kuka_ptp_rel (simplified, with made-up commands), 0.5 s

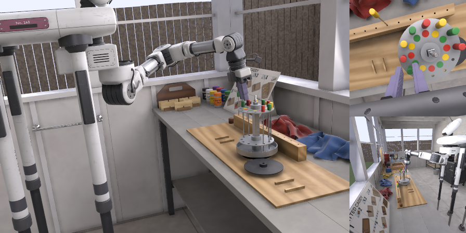R joints -49 104 79 110 82 90 -62, 728 -61 1084, 18 -1 -98, -1 -100 1, 20. Torso joints 684. Base. Camera 111 -1238 1376, 25 93 -26, 96 -28 -8

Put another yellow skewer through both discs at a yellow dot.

PTP_REL {A1 5.66, A2 -0.56, A3 3.50, A4 -18.82, A5 2.03, A6 0.40, A7 13.69}
GRIP(33.6)
